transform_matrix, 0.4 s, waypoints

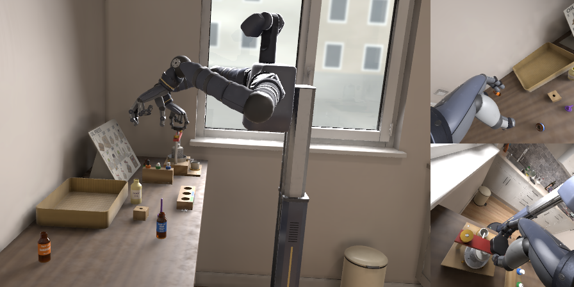R 441 -459 243, 1 1 -100, -98 20 0, 44, tips 15 18 124, 24 77 125, 6 76 125, -10 40 63, -21 39 57. L 490 371 413, 0 0 -100, -100 0 0, 73, tips 15 -3 125, 24 -91 126, 7 -91 125, -10 -40 66, -22 -39 59. Base. Camera 298 1838 682, -3 -98 -22, -100 1 6
right matrix: -0.198 -0.980 0.006 0.441 -0.980 0.198 0.010 -0.459 -0.011 -0.004 -1.000 0.243; gripper: 0.044; thumb: 0.015 0.018 0.124; index: 0.024 0.077 0.125; middle: 0.006 0.076 0.125; ring: -0.010 0.040 0.063; little: -0.021 0.039 0.057
left matrix: 0.001 -1.000 -0.001 0.490 -1.000 -0.001 0.002 0.371 -0.002 0.001 -1.000 0.413; gripper: 0.073; thumb: 0.015 -0.003 0.125; index: 0.024 -0.091 0.126; middle: 0.007 -0.091 0.125; ring: -0.010 -0.040 0.066; little: -0.022 -0.039 0.059
base: 0.000 0.000 0.000

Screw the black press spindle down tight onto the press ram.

right matrix: -0.653 -0.757 0.010 0.441 -0.757 0.653 0.004 -0.459 -0.010 -0.005 -1.000 0.241; gripper: 0.029; thumb: 0.016 0.039 0.120; index: 0.023 0.065 0.123; middle: 0.006 0.064 0.122; ring: -0.010 0.040 0.059; little: -0.020 0.040 0.054
left thumb: 0.015 -0.002 0.125; little: -0.021 -0.039 0.059
